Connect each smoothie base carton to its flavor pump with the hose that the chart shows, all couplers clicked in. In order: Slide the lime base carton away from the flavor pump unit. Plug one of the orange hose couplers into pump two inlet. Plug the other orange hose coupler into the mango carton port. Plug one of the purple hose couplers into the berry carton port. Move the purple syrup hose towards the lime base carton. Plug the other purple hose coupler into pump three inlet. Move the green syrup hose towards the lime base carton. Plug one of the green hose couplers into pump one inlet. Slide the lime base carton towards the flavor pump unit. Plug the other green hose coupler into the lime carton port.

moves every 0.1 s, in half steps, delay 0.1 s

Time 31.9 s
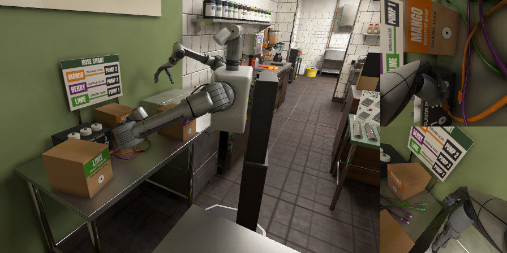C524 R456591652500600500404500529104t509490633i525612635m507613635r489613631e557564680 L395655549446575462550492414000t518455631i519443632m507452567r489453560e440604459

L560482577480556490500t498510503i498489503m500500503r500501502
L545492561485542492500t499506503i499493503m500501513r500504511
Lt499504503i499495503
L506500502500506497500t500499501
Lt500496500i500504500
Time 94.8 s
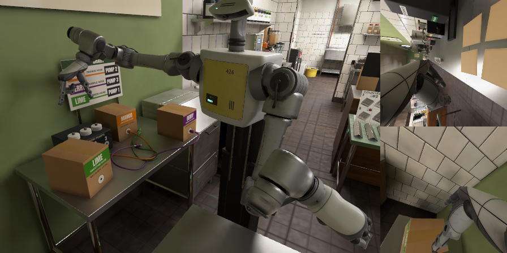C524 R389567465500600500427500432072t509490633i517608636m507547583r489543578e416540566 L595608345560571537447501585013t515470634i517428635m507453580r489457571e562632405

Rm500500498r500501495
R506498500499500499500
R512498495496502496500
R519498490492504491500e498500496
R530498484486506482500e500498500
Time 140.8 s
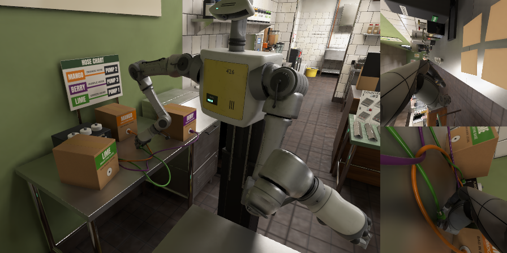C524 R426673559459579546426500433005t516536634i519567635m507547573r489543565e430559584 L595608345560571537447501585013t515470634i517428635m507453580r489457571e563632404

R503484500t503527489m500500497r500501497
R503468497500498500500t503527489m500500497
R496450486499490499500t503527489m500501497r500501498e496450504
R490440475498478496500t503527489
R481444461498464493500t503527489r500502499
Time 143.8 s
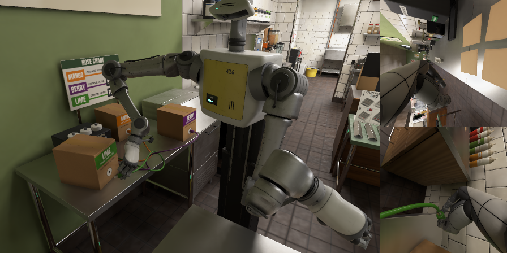C524 R427652455441580495528514405005t516537634i520567635m507548568r489547560e408555539 L595608345560571537447501585013t515470634i517428635m507453580r489457571e563632404

R482512514487540499500t508527488
R486512549489540501500t508528488
R487512569490540502500t508527489e514526542
R489514570490540502500t508527489e515526537
R491510559492534503500t509527489e513522530
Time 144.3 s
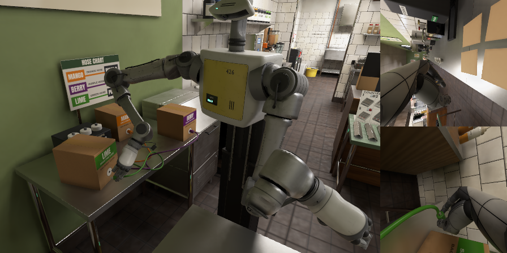C524 R423655460442581507494505400005t516537634i520567635m507548568r489547560e410564541 L595608345560571537447501585013t515470634i517428635m507453580r489457571e563632404

R494508543493526502500t509528489
R497504524496514502500t509527489
R501502511499506501500t509527489
Rt509528488
Rt509528488
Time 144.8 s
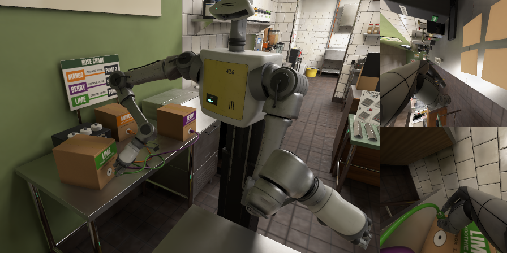C524 R421657469443581514475499403005t516537634i520567635m507548568r489547560e413568547 L595608345560571537447501585013t515470634i517428635m507453580r489457571e563632404

Rt510528488
Rt510528489
Rt510528489
Rt510528488
R499500504501502501500t510528488
R491514522502504504500t510528488
R484526539503506508500t511527488
R477528541503506508500t511527488
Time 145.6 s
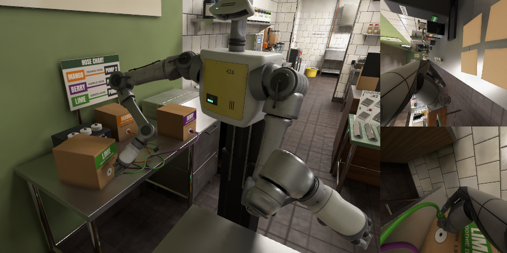C524 R419659472442580516473500404005t516537634i520567636m507548568r489547560e413569548 L595608344560571537447501585013t515470634i517428635m507453580r489457571e563632404

R476518530502504507500t511527489
R478508518t511527489i502471487e499492504
R482502511t511527489
R483498507t512527488
R486498504t512528489i503472488
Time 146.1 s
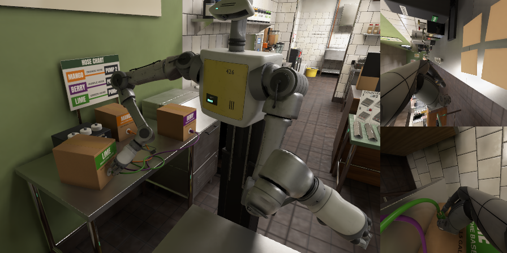C524 R413663478439577518471500404005t516537633i519567635m507548568r489547560e414569551 L595608345560571537447501585013t515470634i517428635m507453580r489457571e563632404

R490498505t512527489
R493498505t512527489
R493498505501502501500t512527489i505473489
Rt512527489
Rt512527489
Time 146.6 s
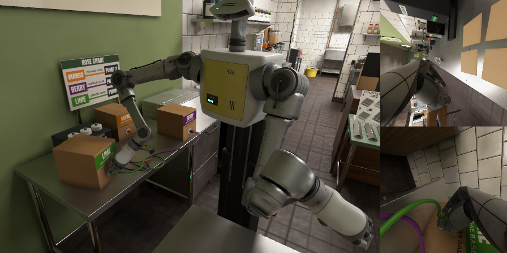C524 R412663478439577518471500404005t516537633i517567635m507548568r489547560e414568551 L595608344560571537447501585013t515470634i517428635m507453580r489457571e563632404

Rt512527489
Rt512529488i505471487
R491500508t512529487i505470486
R485502511t512530487i505470487
R478502513t512530487i506471487
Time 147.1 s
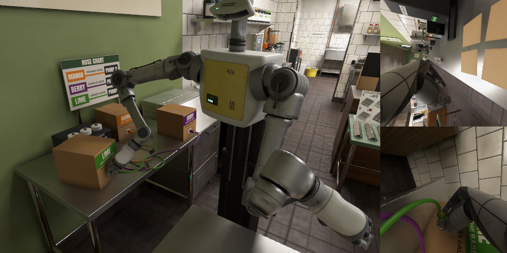C524 R412663478440578518471500404005t516537633i517567635m507548568r489547560e414568551 L595608344560571537447501585013t515470634i517428635m507453580r489457571e563632404

R474500514t512529487
R471498514t512529487
R467498516t503529487i506469486
R467498516t503529487
R472500513t503529487
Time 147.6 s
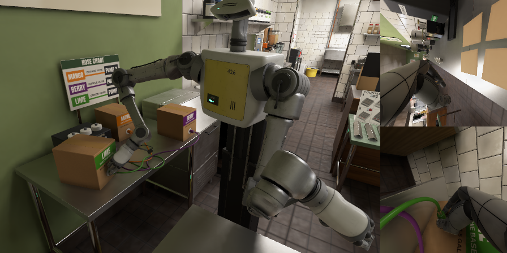C524 R410663479440578518472500404004t516537633i517567635m507548568r489547560e414566553 L596609344560571537447500585013t515470634i517428635m507453580r489457571e563632404

R486500506t503529488
R497500503t503529488
R497500503t503529488
Rt503529487
Rt503530487
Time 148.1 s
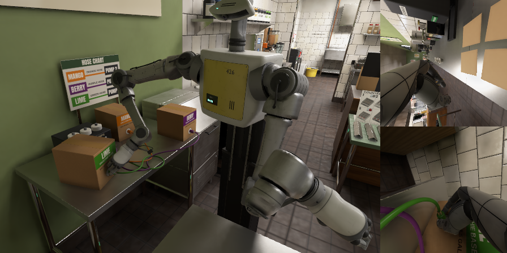C524 R410663479440578518471500404005t516537633i517567635m507548568r489547560e414567553 L595608344560571537447501585013t515470634i517428635m507453580r489457571e562632404

Rt503530487
Rt503530487
R492500506t503530487
R488500508t503530487
R481500510t503530487e497490500
R472500513t503530487e496484502
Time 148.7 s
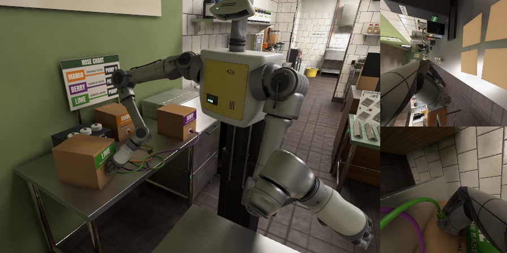C524 R410663479440577518471500404005t516537633i517567635m507548568r489547560e414567553 L595608344560571537447501585013t515470634i517428635m507453580r489457571e563632404

R467500516t503529487
R464500516t503529487
R468500515t503529487
R472500513t503529488
R486500506t503529488
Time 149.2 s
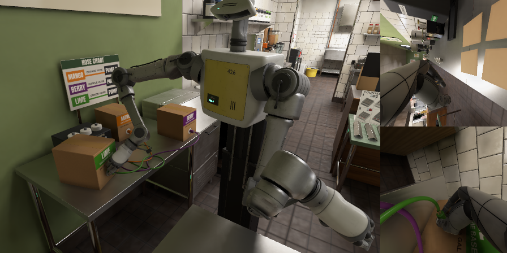C524 R408663479440578518472500404004t516537633i518567635m507548568r489547560e414565553 L596609344560571537447500585013t515470634i517428635m507453580r489457571e563632404

R500500503t503529488
R503500503t503529488
Rt503530487
Rt503530487
Rt503530487
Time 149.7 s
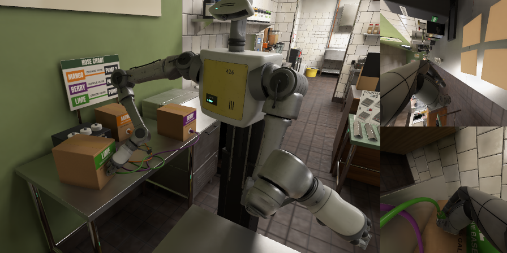C524 R409663479439577519471500404005t516537633i517567635m507548568r489547560e414567553 L594608344560571537447501585013t515470634i517428635m507453580r489457571e562632404

Rt503530487
R503498503t503530487
R507498501t503530487
Rt503530487
R507498501t503530487
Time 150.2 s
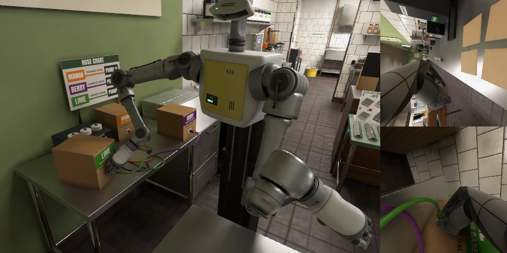C524 R409663479439577519471500404005t516537633i517567635m507548568r489547560e414567552 L595608344560571537447501585013t515470634i517428635m507453580r489457571e563632404

Rt503530487
Rt503530487
Rt502523492i504476491
Rt500508498i501492498
R506498502t500499500i500501500
hold
R504496501
R517476496t500499500i500499500
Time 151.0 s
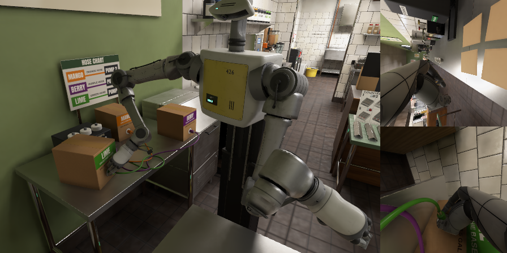C524 R409663479439577519471500404008t516535634i517570636m507548568r489547560e414567552 L595608345560571537447501585013t515470634i517428635m507453580r489457571e563632404

R532454488499500499500t500497500i500501500e495486493
R544438475498502496500t499493500i500505499m500499503r500499503e491482484
R547430459498506496500t499493500m500499505r500499505e487490470
R550424440498510493500i499503500m500500506r500499506e484498451
R551422428495512490500m500500507r500499506e484502437
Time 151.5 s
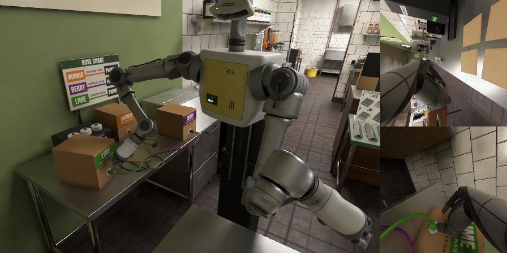C524 R418650473442579519468500405016t515529634i517574635m507547571r489546564e412564550 L595608345560571537447501585013t515470634i517428635m507453580r489457571e563632405

R552422423497512489500m500500507r500499505e483502426
R551424425497512489500m500500502r500498504e485504420
R546430434495512490500m500500502e488500420
R539440444497510492500t500500501m500500502
R530454457498508493500r500500501
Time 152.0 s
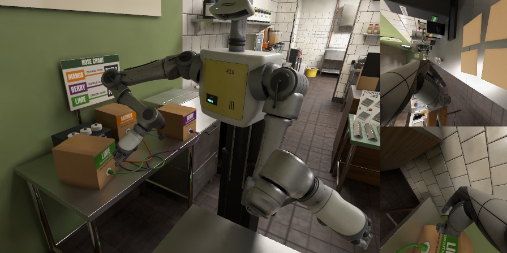C524 R430632455452585521458499409017t515527634i516575635m507547578r489543571e409564532 L595608344560571537447501585013t515470634i517428635m507453580r489457571e563632405

R522466469498506496500
R515480484
R508490494
R503496500
hold
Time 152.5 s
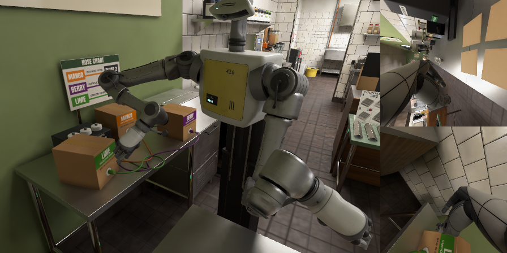C524 R435626449455587522455500411017t515528635i516575636m507547579r489544571e408564523 L595608344560571537447501585013t515470634i517428635m507453580r489457571e563632405

hold
hold
hold
R500500503
hold
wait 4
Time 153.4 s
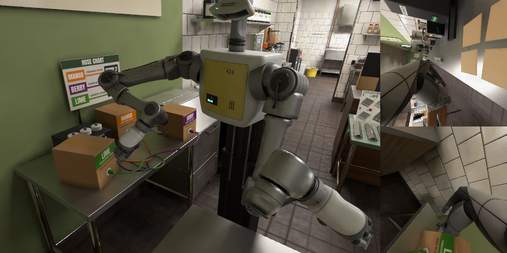C524 R434626449455587522455500411017t515528635i516575636m507547579r489544571e408564523 L595608344560571537447501585013t515470634i517428635m507453580r489457571e563632404

hold
hold
hold
hold
hold
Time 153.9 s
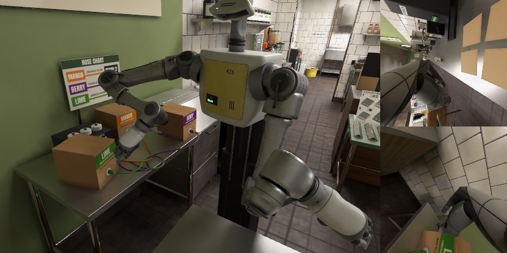C524 R434626449455587522455500411017t515528635i516575636m507547579r489544571e408564523 L595608344560571537447501585013t515470634i517428635m507453580r489457571e563632404

done
